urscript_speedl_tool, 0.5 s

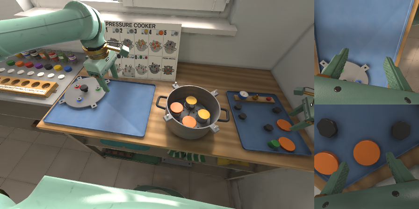R 597 480 259, -1 100 0, 48 0 88, 71. L -182 341 356, 1 100 1, -26 1 -96, 66. Base. Head 8 54. Camera 1316, 0 81 59, 100 0 0

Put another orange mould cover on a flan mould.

speedl(in_tool([0.004, 0.001, 0.070, 0.00, 0.00, 0.00]), a=5) # right
rq_move(90) # right
speedl(in_tool([0.000, 0.000, 0.000, 0.00, 0.00, 0.00]), a=5) # left
rq_move(101) # left
set_base([0.000, 0.000, 0.000])
set_head([0.00, 0.00])
